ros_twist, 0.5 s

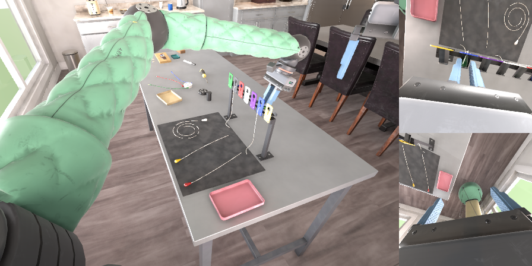R 640 -35 488, 0 0 -100, 0 -100 0, 110. L 881 214 240, -27 21 -94, 60 80 1, 19. Camera 139 47 657, 66 43 -62, 54 -84 -1

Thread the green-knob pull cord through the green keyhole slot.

right_twist: {linear: {x: 0.000, y: 0.000, z: 0.000}, angular: {x: 0.00, y: 0.00, z: 0.00}}
right_gripper: {position: 0.110}
left_twist: {linear: {x: -0.004, y: 0.003, z: -0.020}, angular: {x: 0.00, y: 0.00, z: 0.00}}
left_gripper: {position: 0.019}
